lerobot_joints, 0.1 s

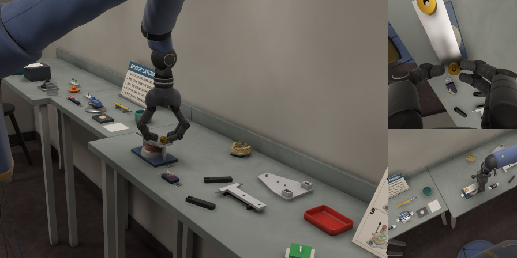R joints 130 30 -134 126 -54 15 -162, 617 -157 902, 0 0 -100, 94 -34 0, 29, tips 0 -27 159, 15 25 161, -15 25 160. Torso joints 589. Camera -23 -1300 1413, 52 78 -34, 84 -54 4
{"j1.pos": 129.7, "j2.pos": 29.9, "j3.pos": -134.0, "j4.pos": 126.4, "j5.pos": -53.7, "j6.pos": 14.8, "j7.pos": -161.8, "grip.pos": 19, "thumb_x.pos": 0.0, "thumb_y.pos": -26.6, "thumb_z.pos": 158.7, "index_x.pos": 15.2, "index_y.pos": 25.0, "index_z.pos": 160.6, "middle_x.pos": -15.2, "middle_y.pos": 25.2, "middle_z.pos": 160.3, "t1.pos": 588.6}

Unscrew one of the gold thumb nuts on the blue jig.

{"j1.pos": 126.3, "j2.pos": 32.3, "j3.pos": -129.0, "j4.pos": 126.1, "j5.pos": -58.8, "j6.pos": 13.8, "j7.pos": -150.5, "grip.pos": 19, "thumb_x.pos": 0.0, "thumb_y.pos": -26.5, "thumb_z.pos": 158.7, "index_x.pos": 15.2, "index_y.pos": 24.8, "index_z.pos": 160.5, "middle_x.pos": -15.2, "middle_y.pos": 24.9, "middle_z.pos": 160.1, "t1.pos": 587.9}
